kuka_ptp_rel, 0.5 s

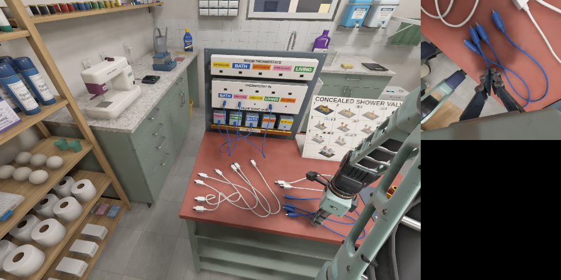R joints 25 22 -2 128 1 30 -92, 359 -171 19, -1 -1 -100, 90 -44 0, 2. Torso joints 370. Base. Camera 4 149 636, 76 13 -64, 17 -99 0

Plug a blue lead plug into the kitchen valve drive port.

PTP_REL {A1 -1.44, A2 -4.52, A3 -0.94, A4 -1.40, A5 -0.15, A6 5.43, A7 3.88}
GRIP(0.0)
